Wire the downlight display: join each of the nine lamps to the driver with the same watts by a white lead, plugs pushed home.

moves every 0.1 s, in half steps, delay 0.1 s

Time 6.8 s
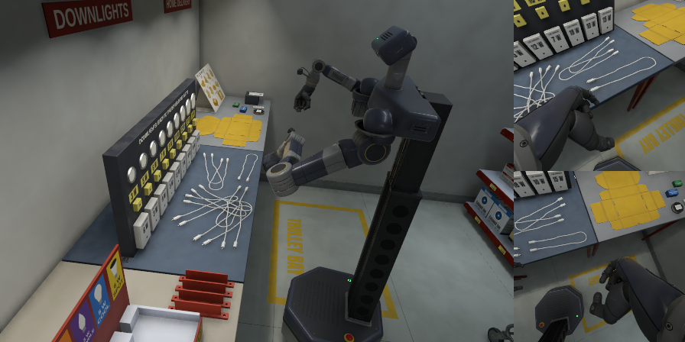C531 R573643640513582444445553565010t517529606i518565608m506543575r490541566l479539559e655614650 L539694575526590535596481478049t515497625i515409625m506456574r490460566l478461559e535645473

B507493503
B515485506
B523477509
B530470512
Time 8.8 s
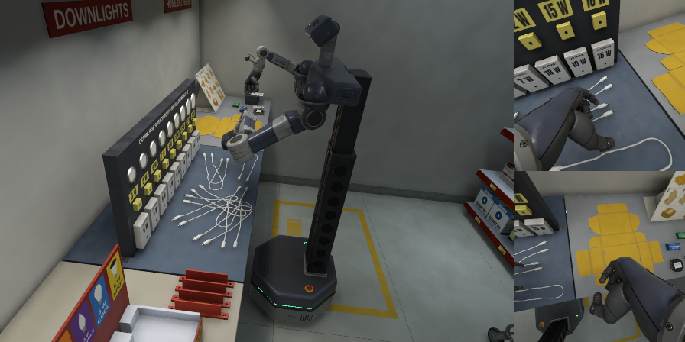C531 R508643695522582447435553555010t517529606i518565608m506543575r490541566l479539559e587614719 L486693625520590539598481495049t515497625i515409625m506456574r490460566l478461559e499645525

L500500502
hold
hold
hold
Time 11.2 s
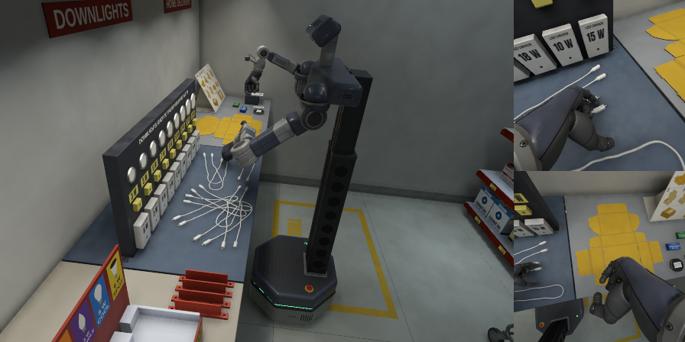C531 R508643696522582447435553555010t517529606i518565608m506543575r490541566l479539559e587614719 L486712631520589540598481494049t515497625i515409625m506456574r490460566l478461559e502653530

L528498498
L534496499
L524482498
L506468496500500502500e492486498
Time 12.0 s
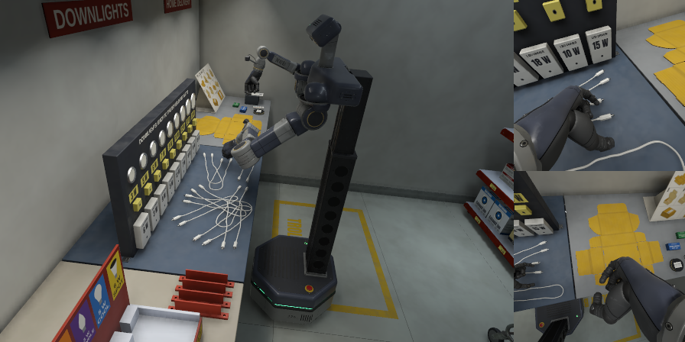C531 R508643696522582447435553555010t517529606i518565608m506543575r490541566l479539559e587614719 L481708627511589543599490495050t515497625i515409625m506456574r490460566l478461559e503652525

L440506473508500516500e510502470
L456506479506500514500e508502480
L476502488
hold
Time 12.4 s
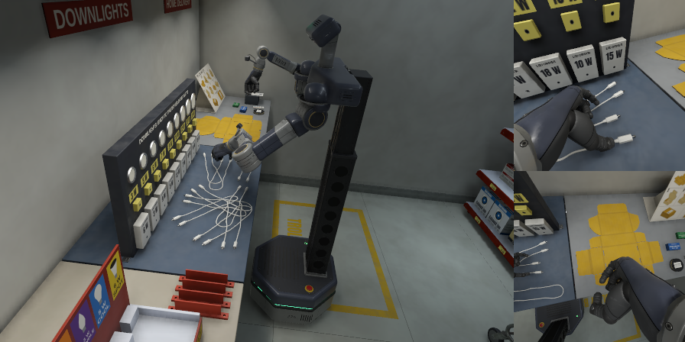C531 R508643696522582447435553555010t517529606i518565608m506543575r490541566l479539559e587614719 L471709623503588547600500494050t515497625i515409625m506456574r490460566l478461559e505652520

hold
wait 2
L502500500t500499499i500503496
L502502502t500494495i500513483
L502504506t501489487i501512483
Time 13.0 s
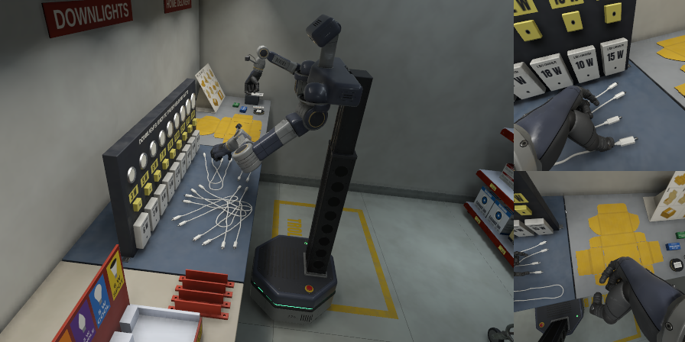C531 R508643696522582447435553555010t517529606i518565608m506543575r490541566l479539559e587614719 L470709623503588547600500494043t515495623i515416619m506456574r490460566l478461559e505652520

L502506508t500489484i501509489
L502506506t500491487i501509497
L502506506t501490494i501511500
L502506506t501491498i501505500
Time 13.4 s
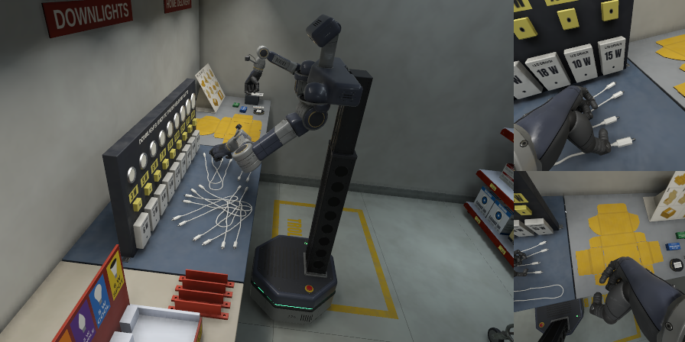C531 R508643696522582447435553555010t517529606i518565608m506543575r490541566l479539559e587614719 L470711625503588547600500494022t516481607i517430608m506456574r490460566l478461559e505653522

L502506506t501490500i500505500
L502506506t500496498i501507497m500500499r500500499
L504506508t500504500i500503500m501500500r499500500
L504506508t501500500m500500501
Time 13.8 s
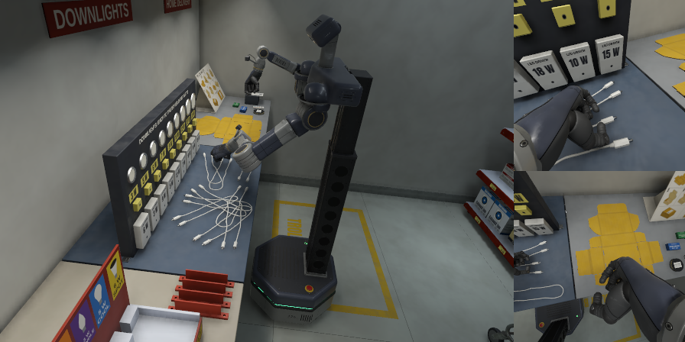C531 R508643696522582447435553555010t517529606i518565608m506543575r490541566l479539559e587614719 L471712627503588547600500494012t517474606i518437607m506457574r490460566l478461559e505654524

L502506506m500500501
L500506506t500496500
L502508506t500492497i501508496m500500498r501500499l501500499
L502516504t500499500i500500499m500500499r501500500l501500500
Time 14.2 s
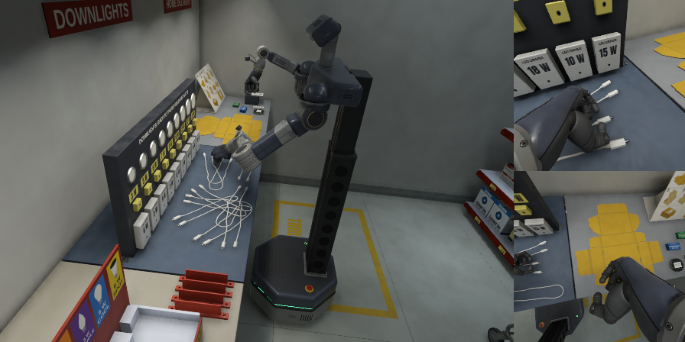C531 R508643696522582447435553555010t517529606i518565608m506543575r490541566l479539559e587614719 L471714629503588547600500494008t517470606i518437607m506457574r490460566l478461559e505655526

L502524500
L502524498i499496502m500500501l500500501e504506504
L502518498e502502504
L502510498
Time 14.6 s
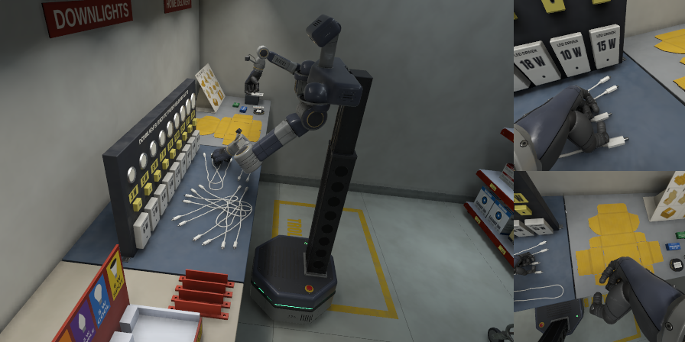C531 R508643696522582447435553555010t517529606i518565608m506543575r490541566l479539559e587614719 L471719629503588547600500494010t518471606i518435608m506457574r490460566l479461560e506657527

L502504498
hold
hold
hold
Lt500496500i501504500
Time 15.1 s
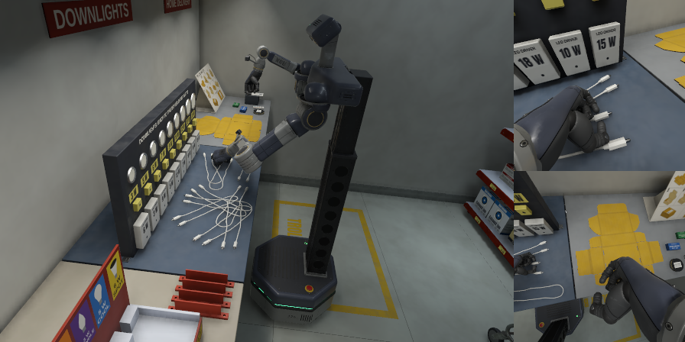C531 R508643696522582447435553555010t517529606i518565608m506543575r490541566l479539559e587614719 L471719629503588547600500494010t518471606i518435608m507457574r490460566l479461560e506657528

Lt500495500i501505500
Li501505500
Li500505500
Lt499498500i500505500
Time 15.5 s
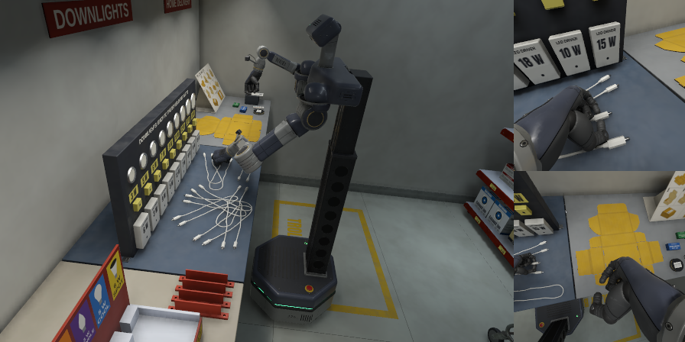C531 R508643696522582447435553555010t517529606i518565608m506543575r490541566l479539559e587614719 L471719629503588547600500494003t518467607i519440608m507457574r490460566l479461560e506657528

Lt500501500i500501500
Lt501492495i502509494m500500498r500500499l500500499
Lt502481488i504518487m500500497r500500497l501500497
L502496498t503478486i505520485m500500497
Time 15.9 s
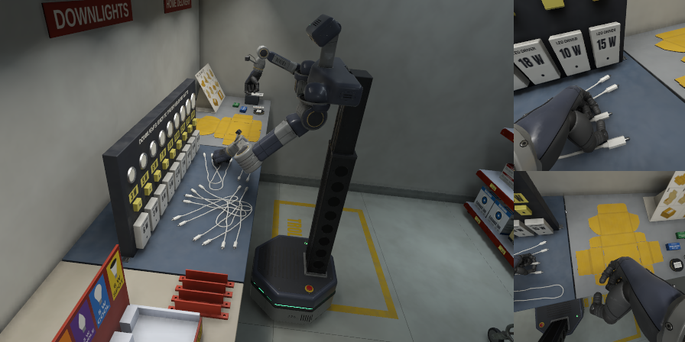C531 R508643696522582447435553555010t517529606i518565608m506543575r490541566l479539559e587614719 L471720629503588547600500494001t518466606i519444607m507457573r490460565l479461559e506657528

L502484498t502483490i503516489m500500497r500500497l501499497
L502468498t501488493i502512492m500500497r500500497l501500497
L500454496502498500500t501491495i502510494m500500497l500500498e486482494
L496446492500492498500m500500497r499500497l500500498e484478494
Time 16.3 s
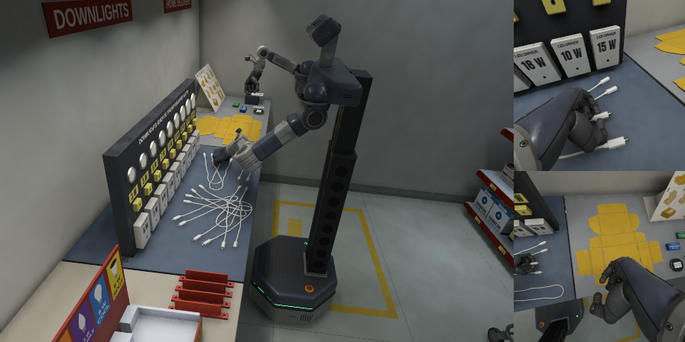C531 R508643696522582447435553555010t517529606i518565608m506543575r490541566l479539559e587614719 L471715629503588547600500495000t518465606i522444607m507457569r491460561l480461555e505655526

L496454488500482494500m500500497l500500498e490486500
L494470484500476490500m500500497r500499497l500499498
L490486480500470488500
L488494478502466488500m500499498r500499498l500499498
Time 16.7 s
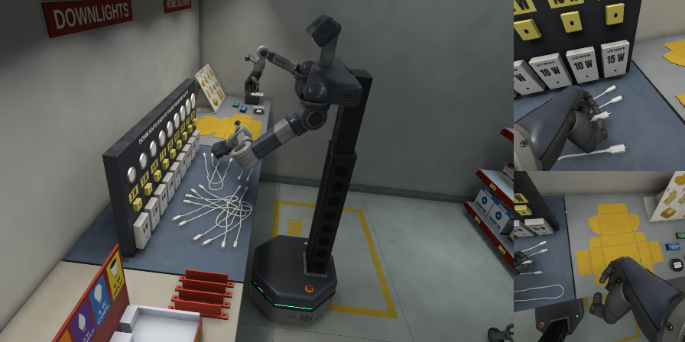C531 R508643696522582447435553555010t517529606i518565608m506543575r490541566l479539559e587614719 L469707627501588547599494509000t518465606i519443607m507457565r490459558l479460553e504654527

L488498478502466488500
L488498478502466488500e502506512
L490496476504466488500m500499499r500499499l500499499e502504512
L490496478504464488500e504508510
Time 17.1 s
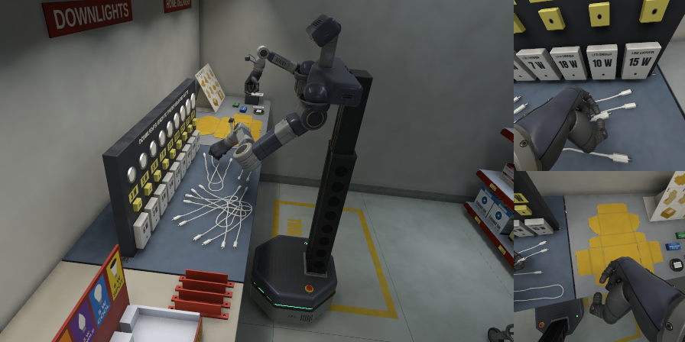C531 R508643696522582447435553555010t517529606i518565608m506543575r490541566l479539559e587614719 L466706622496587549593485534001t518465606i519443607m507456564r490459557l478459551e505656529

L488498478504464488500e504508512
L488498478506466490500r499499499e504508510
L488498478508466490500e504508508
L488496476508466490500
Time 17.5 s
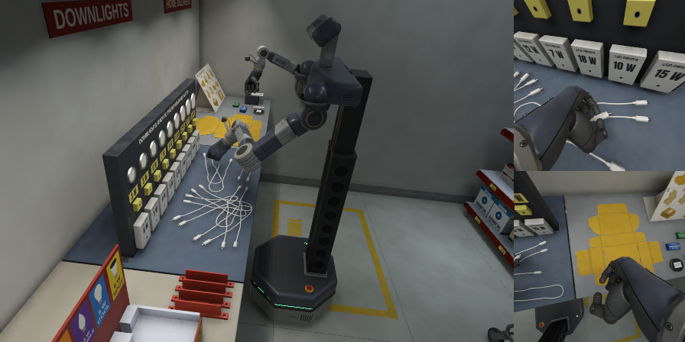C531 R508643696522582447435553555010t517529606i518565608m506543575r490541566l479539559e587614719 L463706618490586551579475556001t518465606i519443607m507455563r490458556l478458550e506658531

L488496476508466490500
L490498478508466490500
L490498478508466492500
L488496478510466492500
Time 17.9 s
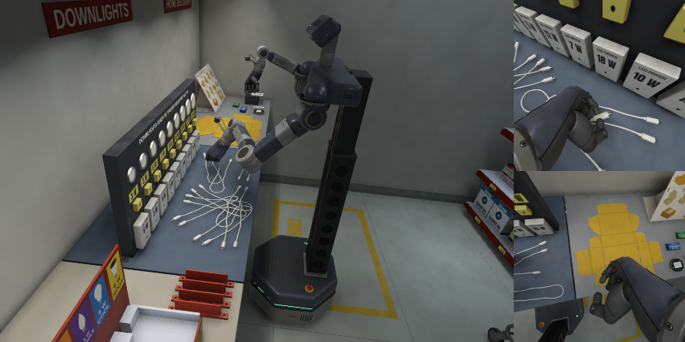C531 R508643696522582447435553555010t517529606i518565608m506543575r490541566l479539559e587614719 L460706613483583553560466573001t518465606i519443607m507455563r490457555l478458550e508660532

L488496478510466492500e502502504
L488498478510466494500e502500504
L488498478510464496500e504504504
L488498478512464496500
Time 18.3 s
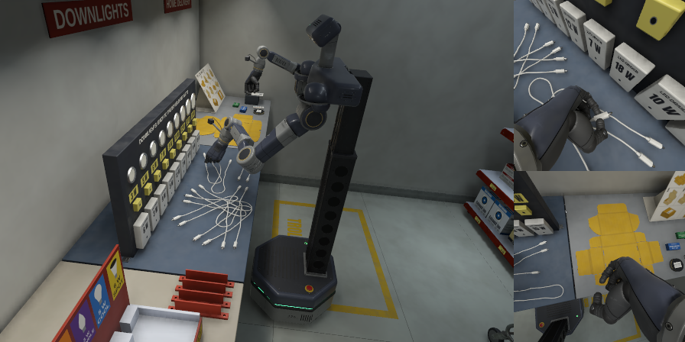C531 R508643696522582447435553555010t517529606i518565608m506543575r490541566l479539559e587614719 L457705609474580553537457582001t518465606i519443607m507455563r490457555l478458550e509661533

L486496478512466496500
L486498478512468496500
L480504482510474498500
L472510488508480498500
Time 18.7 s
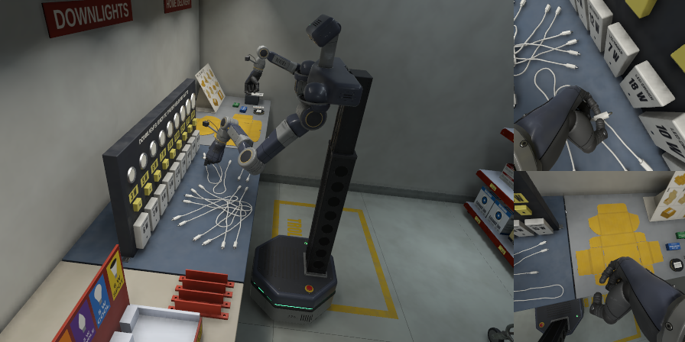C531 R508643696522582447435553555010t517529606i518565608m506543575r490541566l479539559e587614719 L453705604463577552515449585001t518465606i519443607m507455563r490457555l478458550e511663533

L462516495504488500500
L460520499502494500500e484486516
L468516499
L480510500t502487492i503512493r500499500
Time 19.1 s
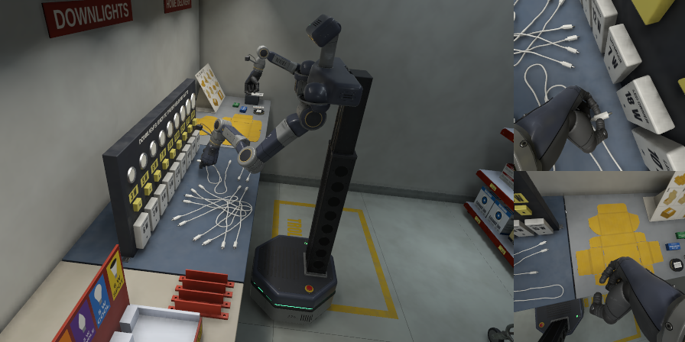C531 R508643696522582447435553555010t517529606i518565608m506543575r490541566l479539559e587614719 L444709604459575551507447584001t518465606i519443607m507455563r490457555l478458550e508661536

L492504498t502488493m500500499
Lt501490494i502509495
L500498498
hold
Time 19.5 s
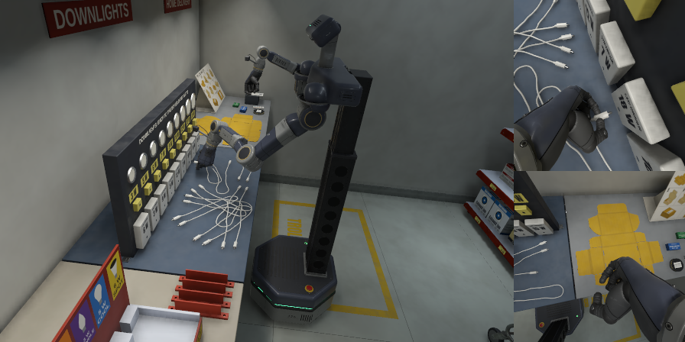C531 R508643696522582447435553555010t517529606i518565608m506543575r490541566l479539559e587614719 L442710604459575551507447584001t518465605i519443607m507455562r490457556l478458550e508661537

hold
L492498498500500496500
L484496496500502492500
L484496498500502492500
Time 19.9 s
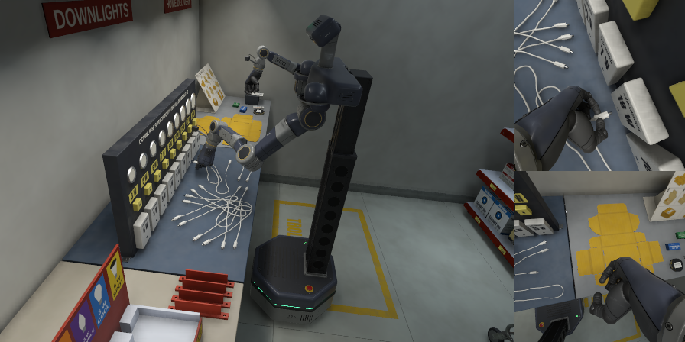C531 R508643696522582447435553555010t517529606i518565608m506543575r490541566l479539559e587614719 L441710604460576551506447584001t518465605i519443607m507455562r490457556l478458550e507659538

L488498498
L492498500
L494498498
L496496498
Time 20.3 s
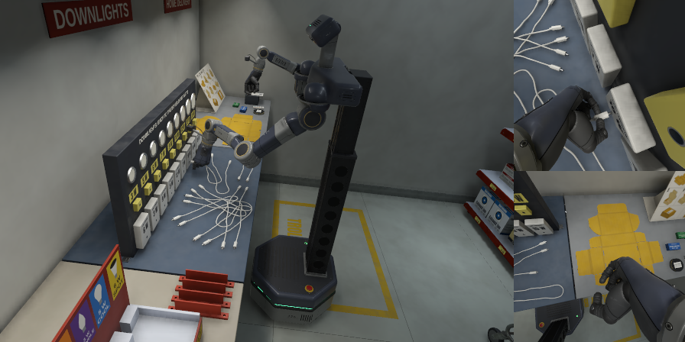C531 R508643696522582447435553555010t517529606i518565608m506543575r490541566l479539559e587614719 L438710604463577552506446584001t518465605i519443607m507455562r490457556l478458550e505658539

L496494498t502489494i502512493
L496496498t502487492i502514491m500500501
L494498496t502484491i503516490
L494500498t503482488i504519487
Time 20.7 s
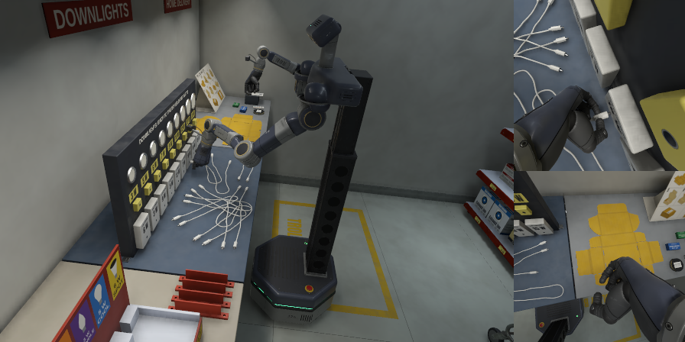C531 R508643696522582447435553555010t517529606i518565608m506543575r490541566l479539559e587614719 L438710604463577551505447584001t518465605i520443607m507455563r490457556l478458550e505658539

L494498502t504479487i504521485
L494496502t504477485i505523483
L492494502t504477484
L490492500t504475483i506525482
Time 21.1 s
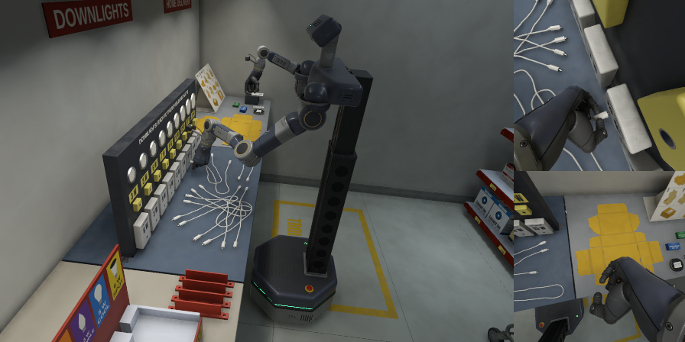C531 R508643696522582447435553555010t517529606i518565608m506543575r490541566l479539559e587614719 L437710604463577551505447584000t518464605i519443607m507455563r490457556l478458550e505657540

L486490498500500502500i506525481
L480492496
L476492496
L474492500
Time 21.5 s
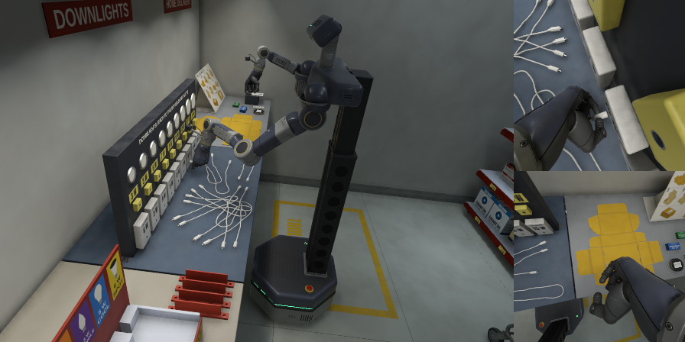C531 R508643696522582447435553555010t517529606i518565608m506543575r490541566l479539559e587614719 L436709604463578551505447585000t516463605i518442608m507455563r490457556l478458550e504656541

L474490502
L478488504
L480486504
L484488502
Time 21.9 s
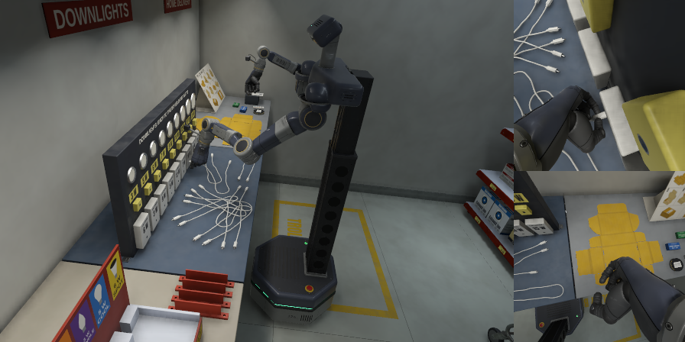C531 R508643696522582447435553555010t517529606i518565608m506543575r490541566l479539559e587614719 L435709604464578551504447585000t515463605i518442608m507455563r490457556l478458550e504656542

L486488500
L486490500
hold
hold
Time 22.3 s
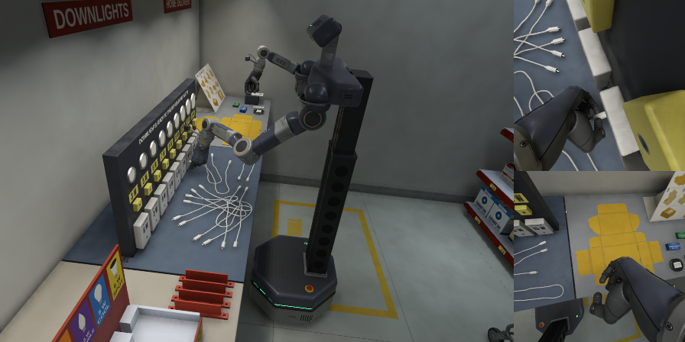C531 R508643696522582447435553555010t517529606i518565608m506543575r490541566l479539559e587614719 L435709604463578551505447585000t515463605i518442608m507455563r490457556l478458550e504656542

hold
L492494500t505481488i505522485
L498496498t502493496i502508496
L500496500t500501500i500499500
Lt500502500i500498500
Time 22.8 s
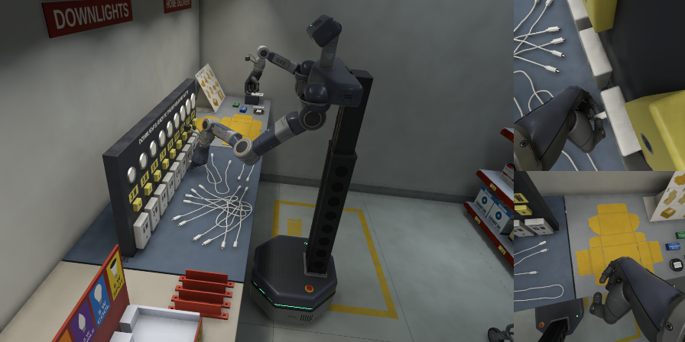C531 R508643696522582447435553555010t517529606i518565608m506543575r490541566l479539559e587614719 L435709604463577551505447584000t515463605i519442608m507455563r490457556l478458550e504657541

Lt500503500i499497500
L502496498t500504501i499497499e494492498
L508488492t501506501i499495499m500501505r500502504l500501503
L516480484m500500506
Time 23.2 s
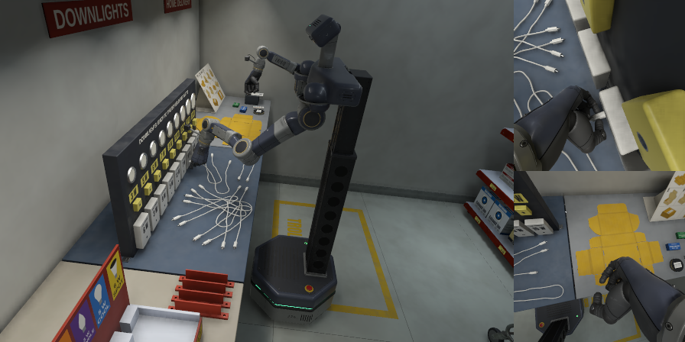C531 R508643696522582447435553555010t517529606i518565608m506543575r490541566l479539559e587614719 L435709604463577551506447584006t515467606i518437608m507455563r490457556l478458551e504656540

L542474477498500498500t502503500i500498500m500500506r500502507l501502506
L565474469498502498500m500500505r500500504l501501503
L567478461494506500500i500501500m500501505r500500504
L557486455488514502500l500500502e523516454
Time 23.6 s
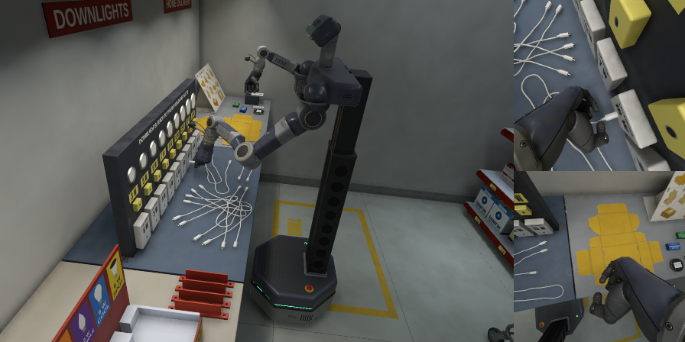C531 R508643696522582447435553555010t517529606i518565608m506543575r490541566l479539559e587614719 L445703599464578551506448585011t517471606i518434608m507456571r490459563l479460556e508661532

L539490449482520506500r500500502l500500503e517506452
L523494442480526506500r500500502l500500502e515502450
L515494438478528508500l500500502e517500450
L515494438478528510500r500501501l501500501e521498446
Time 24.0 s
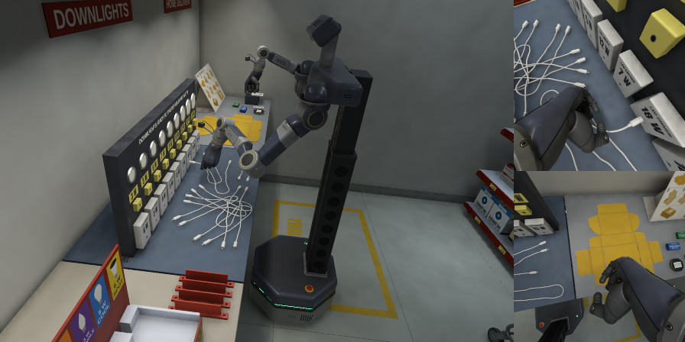C531 R508643696522582447435553555010t517529606i518565608m506543575r490541566l479539559e587614719 L452702587468583546522460589011t517471606i517435608m507456574r490459565l478461559e513662521

L515494438478528512500
L513494438480530512500
L513494438480530514500
L513496438480528514500e535488435
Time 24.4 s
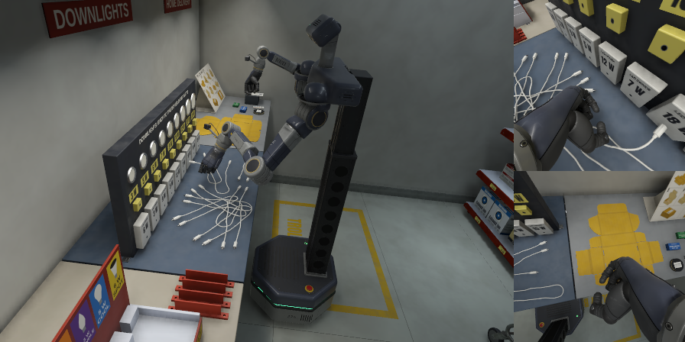C531 R508643696522582447435553555010t517529606i518565608m506543575r490541566l479539559e587614719 L455701574470587539545477586011t517471606i517435608m507456574r490460566l479461559e519661508

L513504442484526514500e537484437
L511512444486524514500e541484441
L511526454488522514500e541488451
L509534464490518512500
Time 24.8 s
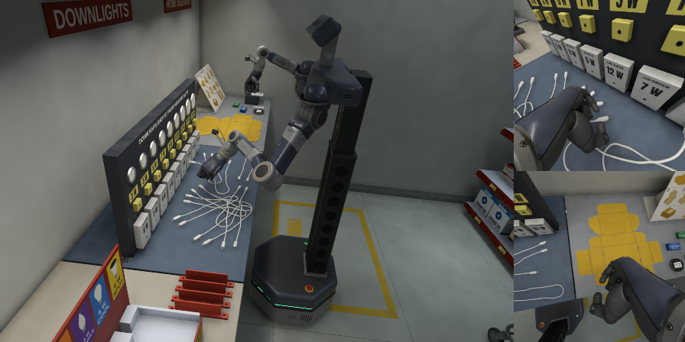C531 R508643696522582447435553555010t517529606i518565608m506543575r490541566l479539559e587614719 L457703562468588534563493578011t517471606i517435608m507456574r490460566l479461559e528658495

L506532474494512508500
L504522484496506504500
L504512492
hold
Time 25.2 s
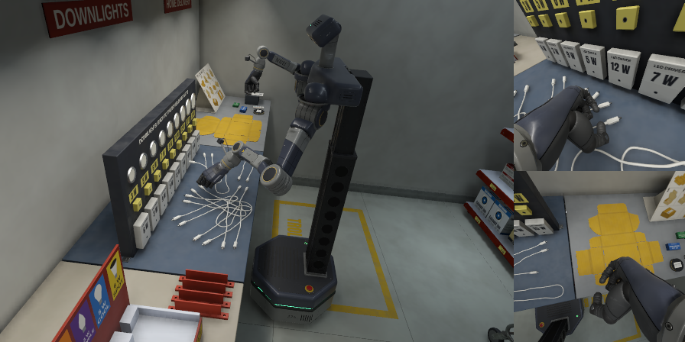C531 R508643696522582447435553555010t517529606i518565608m506543575r490541566l479539559e587614719 L458709557466588532569500573011t517471606i517435608m507456574r490460566l479461559e532658492

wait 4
L502500500
hold
hold
hold
L496506506
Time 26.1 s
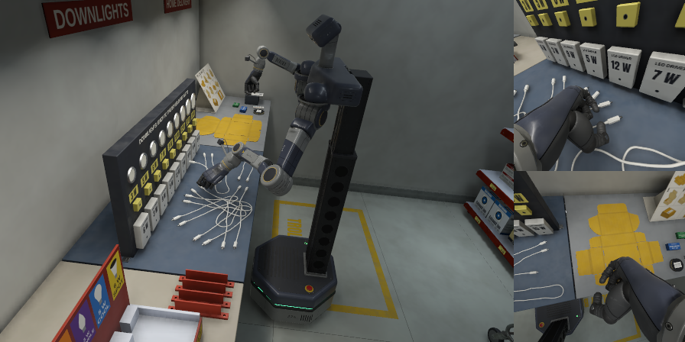C531 R508643696522582447435553555010t517529606i518565608m506543575r490541566l479539559e587614719 L458709557466588532569500573011t517471606i517435608m507456574r490460566l479461559e532658492

L488514512
L482524518500502500500
L480530520
L486532514
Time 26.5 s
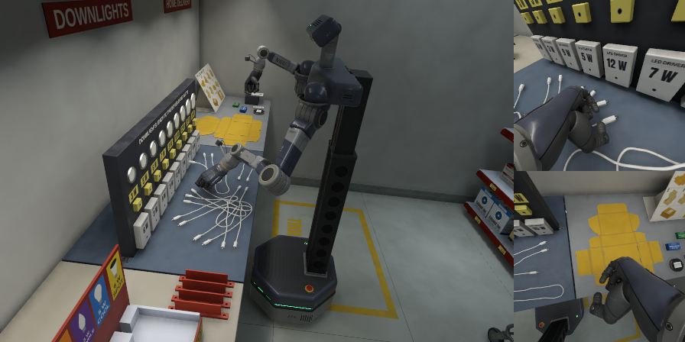C531 R508643696522582447435553555010t517529606i518565608m506543575r490541566l479539559e587614719 L455713560466589532569500572011t517471606i517435608m507456574r490460566l479461559e529660496

L494530506e496506512
L500522500e498502506
L502514498e500502502
L502508498
